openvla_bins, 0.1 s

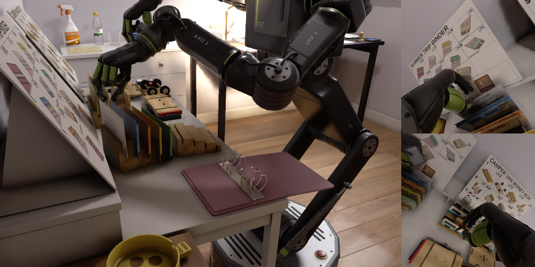R -192 -284 1054, 0 91 41, -92 16 -35, 12, tips 15 34 124, 23 60 126, 6 61 125, -10 40 66, -21 39 59. L -216 -90 795, -25 94 23, 80 6 60, 12, tips 15 -34 124, 24 -60 125, 6 -61 125, -10 -40 66, -22 -39 59. Base. Camera 418, 0 -91 -41

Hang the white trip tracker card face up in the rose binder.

128 128 128 128 128 128 31 128 128 128 128 128 128 128 128 128 128 128 128 128 128 128 129 134 130 130 129 128 30 128 128 128 128 128 128 128 128 128 128 128 128 128 128 128 128 128 128
